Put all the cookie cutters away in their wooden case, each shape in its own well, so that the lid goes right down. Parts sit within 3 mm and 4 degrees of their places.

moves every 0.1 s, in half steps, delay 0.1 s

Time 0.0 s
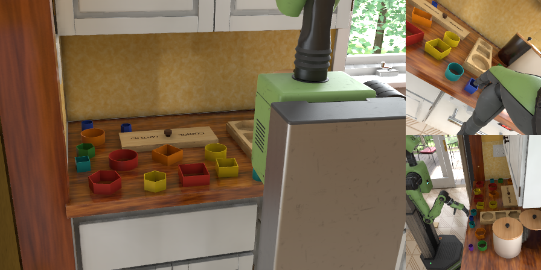C523 R572660565499600500480500598096t515488623i521606624m504606625r487607622e590666497

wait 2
Ri501500500r500489501
Ri502500500m501500500r500458494
Rm502500500r502437467
Rm502500500r503451448
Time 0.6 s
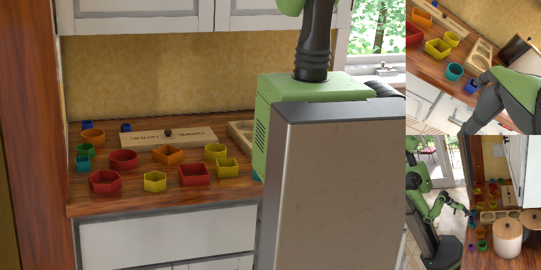C523 R572660565499600500480500598096t515488623i523605624m505606625r487575619e590666497

Ri501500500r502480459
Rr501497481
Rr500499493
Rt500501500i500499500m500499500r500500495
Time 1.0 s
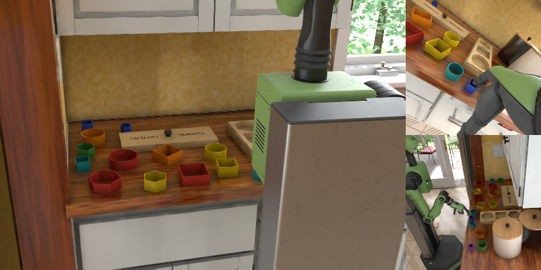C523 R572660565499600500480500598096t515488623i524605624m506606625r490539571e590666497

R497496512t500509501i500488501m500491500
R493492531498498498500t500511501i500485501m500488500
R486484558t500514501i500487500m500488500
R480480580500498500500t500512500i500489500m500488500
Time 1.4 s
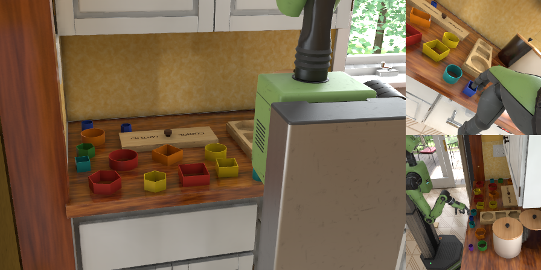C523 R572659569500600499479501598081t515498624i524592625m506596625r490540567e589666500

R480478582502498500500t500512500i500488500m500488500
R485482566t500512500i500495500m500488500
R490488539502498500500t500505500i500495500m500495500
R496494517t500503500i500497500m500495500
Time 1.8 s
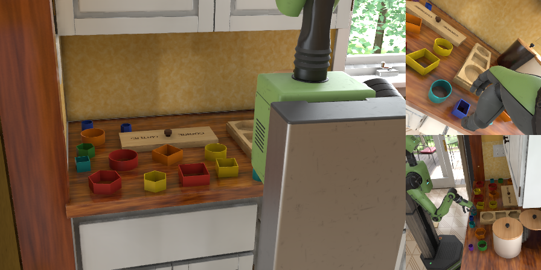C523 R568655584500600499478501598053t515513624i524581625m506581625r490540566e586661515

Rt500499500i500499500m500499500
Rt500510499i500496500m500494499r500501498
Rt500503500i500499500m500498500r500501500
R500510500t500509499i500494499m500495499r500500499
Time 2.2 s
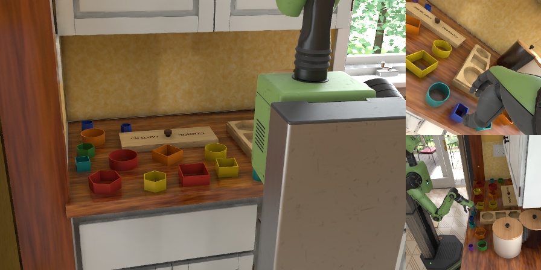C523 R568654585500600500478500598044t515518624i524577625m506577625r490540565e585661516

R502526500t500497500i500501500m500501500r500500501
R502540498
R502544498
R500542500
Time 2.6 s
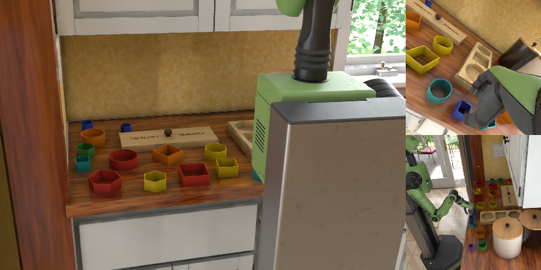C523 R568660585500600500478500598045t515517624i524577625m506577625r490540566e586662513

R500538500
R500528500
R500520500
R500510500
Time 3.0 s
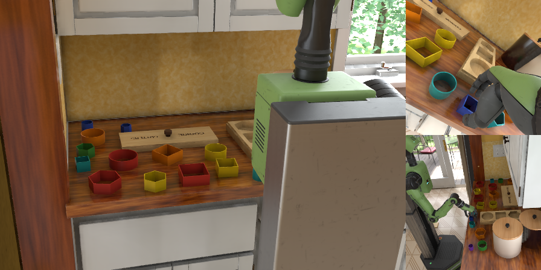C523 R568667585500600500478500598046t515516624i524577625m506577625r490541566e587664507

R500506500
hold
R500500500
Rt500501500i500499500
Rt500505500i500495500m500496500
hold
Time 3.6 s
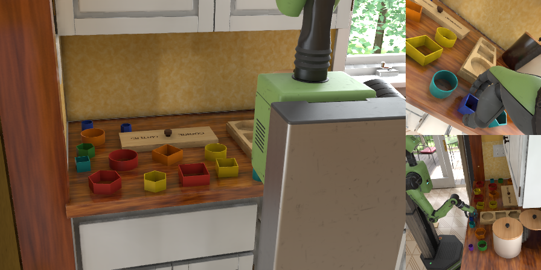C523 R568668585500600500478500598046t515516624i524577625m506577625r490541566e587664506

Rt500504500i500495500m500496500
Rt500504500i500495500m500496500
Ri500495500m500496500
Rt500503500i500495500m500496500
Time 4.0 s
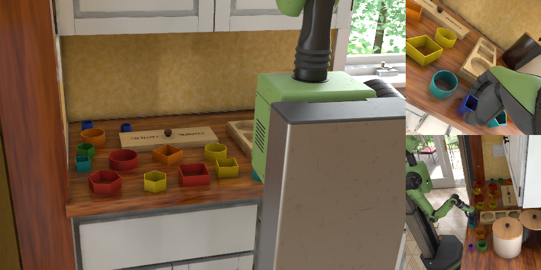C523 R568668585500600500478500598035t515522624i524571625m506572625r490541566e587664506

Rt500504500i500495500m500496500
Rt500499500i500499500m500496500
Rm500496500
Rt500505499i500497499m500500499r500500499
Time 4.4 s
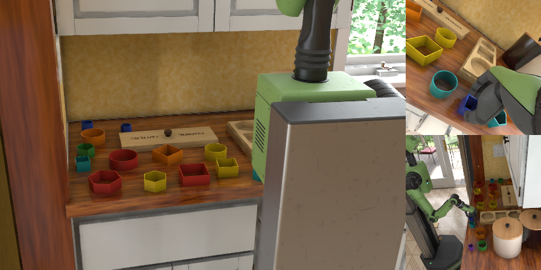C523 R568668585500600500478500598030t515523624i524567626m506568625r490541566e587664506

Rt501511498i499494499m500499499r500500497
Rt501514498i499493499m500497499
R500492500m500496499r500500497
R500482500i499492498m500495499r500500497
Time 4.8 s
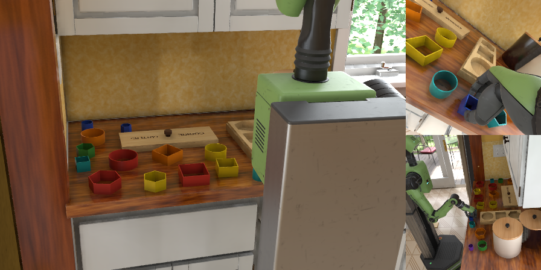C523 R568668585500600500478500598028t515524624i524567626m506568625r490541564e587664506

R500468500
R500456500r500500497
R495450513
R487454531500498500500i499493498r500501497
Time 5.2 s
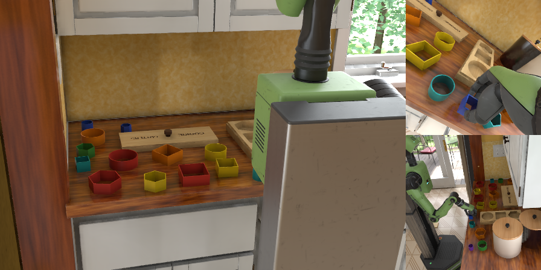C523 R568662585500600500478500598028t515524625i524566626m506567625r490541560e587663510

R474466557500494500500
R462480578500492500500
R457490591500490500500r500501498
R455496595500492500500
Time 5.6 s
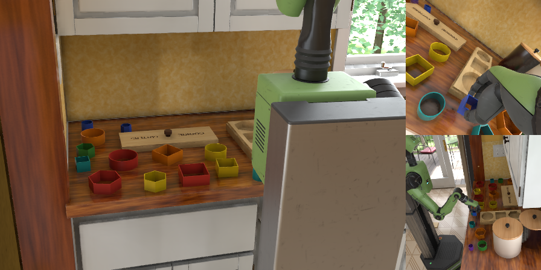C523 R563655595500600500475500597028t515524625i524566626m506567625r490542558e582657523

R455498595502492500500
R455500595502494500500
R455500595502494500500
R455500595
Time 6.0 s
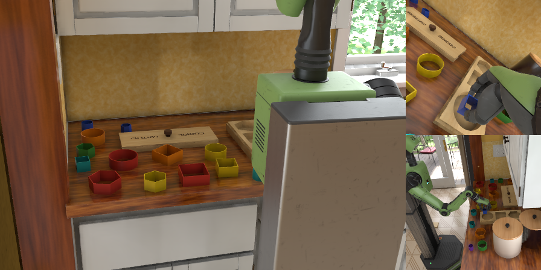C523 R555654615500600499469501595028t515524625i524566626m506567625r490542556e577648536

R455500595502498502500
R455500595502498502500
R462500582502498500500
R470500565
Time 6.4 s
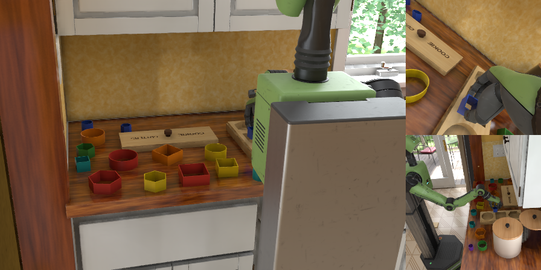C523 R546654634500600499467501594028t515524625i524566626m506567625r490542556e573635548

R482500540
R492500517
hold
R500500500
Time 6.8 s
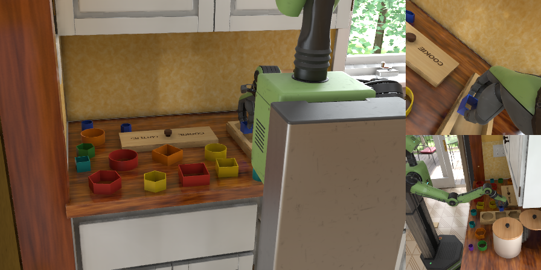C523 R541654644500600500466501594028t515524625i524566626m506567625r490542556e571625554

hold
hold
R512500501500504500500
R534500501500508500500
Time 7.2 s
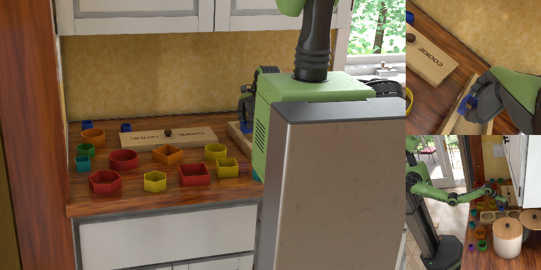C523 R542654644500600500466500594028t515524625i524566626m506567625r490542556e571625554

R550500501500512500500
R557502502500514500500
R540500502500512500500
R520500502
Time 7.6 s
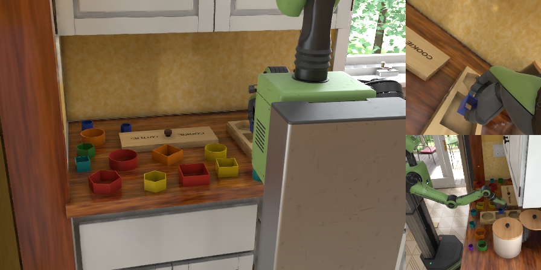C523 R551654644500600500474500597028t515524625i524566626m506567625r490542556e575628554

hold
hold
R500502500
R500510500
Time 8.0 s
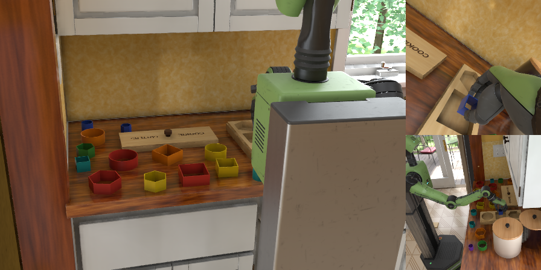C523 R552654644500600500476500597028t515524625i524566626m506567625r490542556e577628554

R498520502500498500500
R496532502
R496540500
R500542498500500500500
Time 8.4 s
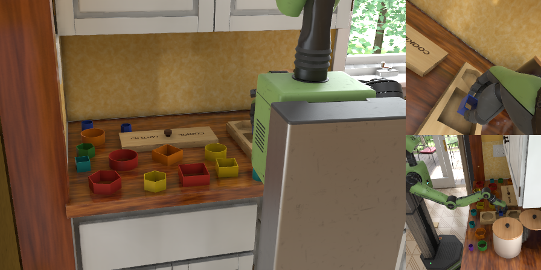C523 R552659645500600500475500597028t515524625i524566626m506567625r490542556e577629553

R500534500
R500524500
R500516500
hold
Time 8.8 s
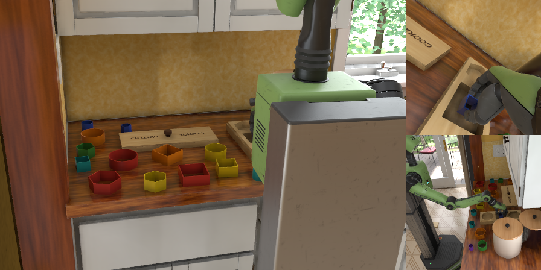C523 R552666645500600500475500597028t515524625i524566626m506567625r490542556e577631552

R500502500
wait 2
Rt501506499i500497499m500498499
Rt499500500i500499500m500499500
Rt500498500i500501500m500501500
Rt500497500i500503500m500503500
Rt500497500i500504500m500504500
Rt500495500i500508500m500506500r500499502
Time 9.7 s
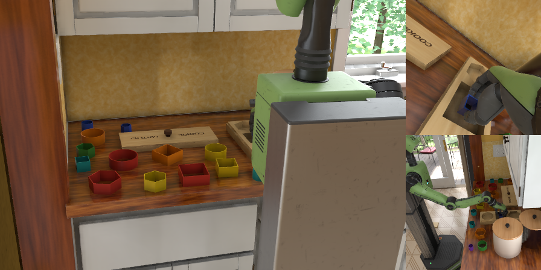C523 R552666645500600500475500597032t515521625i524568626m506569625r490542556e577631552

Rt500497500m500505500r500499505
Rr500499505
Rt501501500i500501500r500499506
Rr500499505
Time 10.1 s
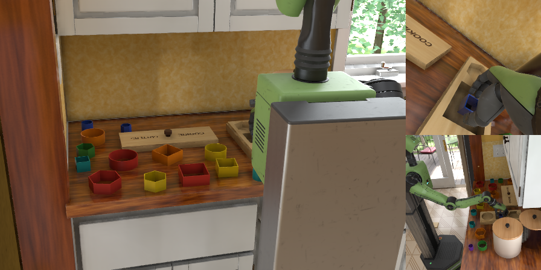C523 R552666645500600500475500597042t514518625i524576626m506575625r490541560e577631552

R500494500
R500484500i500499500r500500502
R500472500
R500462500
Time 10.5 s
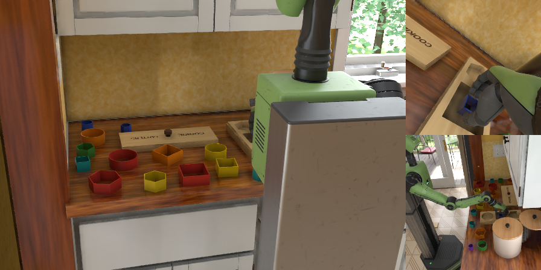C523 R552665645500600500475500597042t515519625i524575626m506575625r490540565e577631552

R510458495500502500500
R529462489500506500500
R556470480500514500500
R582482472500522500500
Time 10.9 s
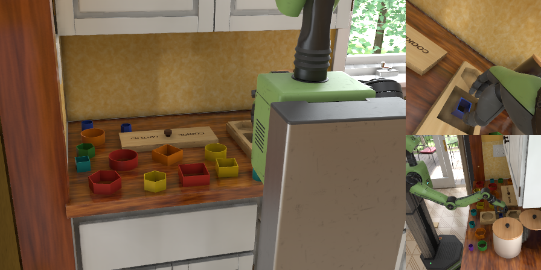C523 R554657644500600500477500597041t515519625i524575626m506575625r490540566e578630553

R597490466498528500500
R603498463498530500500
R603498463500532500500
R603500463500534500500
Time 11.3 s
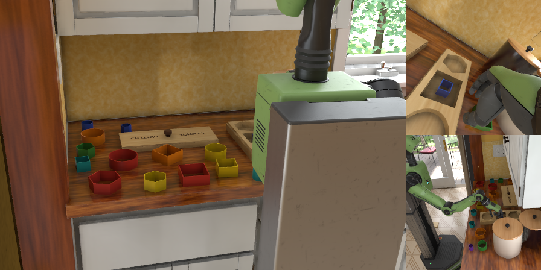C523 R573654637500600500495500600041t515519625i524575626m506575625r490540566e588638548

R601500464500536500500
R599500466498536500500
R597500466498536500500
R593500468498536500500
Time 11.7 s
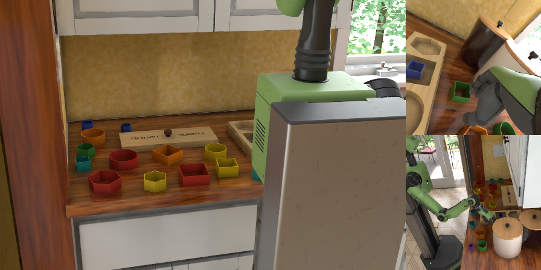C523 R593654630500600500520500598041t515519625i524575626m506575625r490540566e601643543

R589500469500536500500
R587498469500536500500
R583498469500536500500
R579500470498536500500
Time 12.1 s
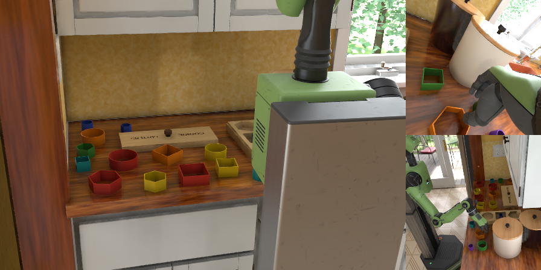C523 R611654623500600500544500590041t515519625i524575626m506575625r490540566e614644539

R575500470498536500500
R573500468500536500500
R567500465500536500500
R562500461500536500500
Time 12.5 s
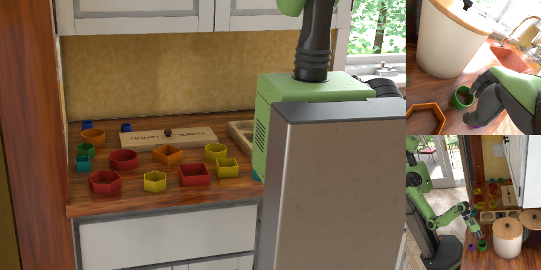C523 R626654617500600500566500575041t515519625i524575626m506575625r490540566e624643535

R553498464500534500500
R539500472500526500500
R524500483500516500500
hold
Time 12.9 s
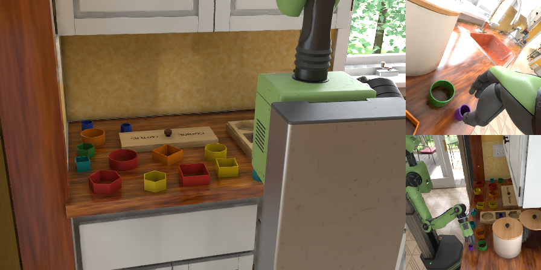C523 R637654610500600501582500558041t515519625i524575626m506575625r490540566e632641532

R504500498
R500500500498500500500
hold
hold
